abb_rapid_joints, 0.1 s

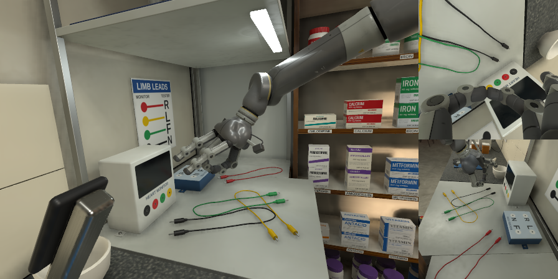R joints -7 17 23 99 16 49 -114, 575 383 135, 17 57 -80, -40 78 47, 0, tips 0 -14 157, 30 105 171, 0 6 159, -30 104 172. Torso joints 641. Base. Camera -29 563 352, 94 -29 -19, -30 -95 -6
MoveAbsJ [-6.7,17.4,22.8,98.7,15.7,49.4,-114.5], vmax, fine, tool0;
g_MoveTo 0.0;
Set_thumb [0.0,-13.8,157.2];
Set_index [30.3,104.5,171.3];
Set_middle [0.0,5.9,159.2];
Set_ring [-30.3,104.4,171.5];
Set_torso [641.3];
Set_base [0.0,0.0,0.0];

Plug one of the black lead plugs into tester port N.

MoveAbsJ [-6.8,17.8,23.1,98.5,15.6,49.2,-115.3], vmax, fine, tool0;
Set_thumb [0.0,-13.9,156.5];
Set_index [30.3,105.5,170.3];
Set_middle [0.0,7.9,159.2];
Set_ring [-30.3,106.4,170.5];
Set_base [-0.1,0.0,0.0];
